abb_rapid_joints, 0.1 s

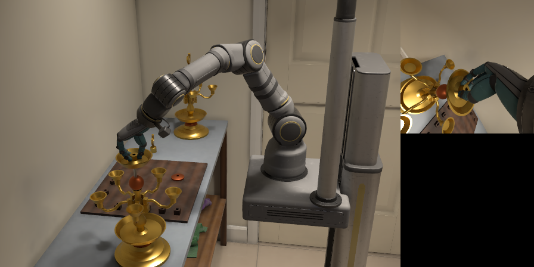R joints -13 27 50 80 -58 72 57, 447 316 317, 2 -23 -97, 99 17 -2, 11, tips 11 25 104, 19 48 104, 0 50 105. Torso joints 490. Base. Camera 77 1316 857, 17 -89 -42, -98 -18 -2
MoveAbsJ [-12.7,26.7,50.3,80.5,-58.1,71.8,57.3], vmax, fine, tool0;
g_MoveTo 11.1;
Set_thumb [11.4,25.3,104.0];
Set_index [19.1,47.8,104.2];
Set_middle [0.4,50.1,104.6];
Set_torso [490.4];
Set_base [0.0,0.0,0.0];

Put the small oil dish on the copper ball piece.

MoveAbsJ [-12.8,26.9,49.9,81.5,-58.6,70.9,58.2], vmax, fine, tool0;
g_MoveTo 0.0;
Set_thumb [8.3,45.3,96.0];
Set_index [18.8,42.5,102.0];
Set_middle [4.0,35.2,96.7];
Set_base [0.0,-0.1,0.0];
